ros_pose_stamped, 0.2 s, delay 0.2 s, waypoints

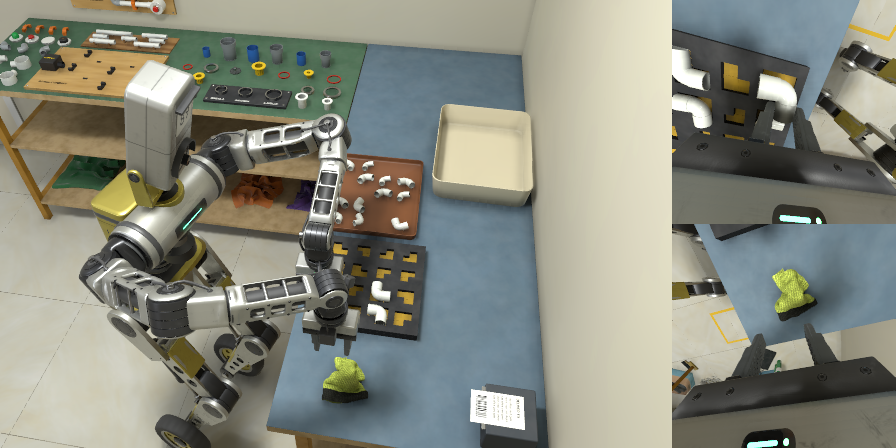R 533 -110 184, 0 0 -100, 97 26 0, 55. L 406 79 80, 0 0 -100, -96 -29 0, 26. Base. Camera 855 -704 1292, -31 61 -73, 90 44 -2
right_pose: {position: {x: 0.5334, y: -0.1100, z: 0.1836}, orientation: {x: -0.609, y: -0.793, z: -0.001, w: 0.001}}
right_gripper: {position: 0.0547}
left_pose: {position: {x: 0.4060, y: 0.0790, z: 0.0797}, orientation: {x: -0.804, y: 0.595, z: 0.001, w: 0.001}}
left_gripper: {position: 0.0265}
base: {forward: 0.0000, left: 0.0000, turn_left: 0.000}

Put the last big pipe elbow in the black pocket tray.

right_pose: {position: {x: 0.5342, y: -0.1091, z: 0.1830}, orientation: {x: -0.610, y: -0.792, z: 0.001, w: 0.000}}
left_pose: {position: {x: 0.4058, y: 0.0804, z: 0.0753}, orientation: {x: -0.804, y: 0.595, z: -0.001, w: -0.001}}
left_gripper: {position: 0.0000}
